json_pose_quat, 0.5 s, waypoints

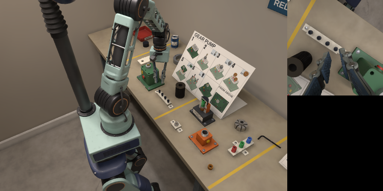R 333 223 974, -8 -11 -99, -83 55 1, 22. Base. Camera -48 -648 1805, 22 67 -71, 93 -37 -6
{"arm": {"position": [0.333, 0.223, 0.974], "rotation": [0.064, 0.472, -0.879, 0.030], "gripper": 0.022}, "base": [0.000, 0.000, 0.000]}

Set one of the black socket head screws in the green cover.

{"arm": {"position": [0.333, 0.220, 0.942], "rotation": [0.012, 0.698, -0.716, 0.008]}}
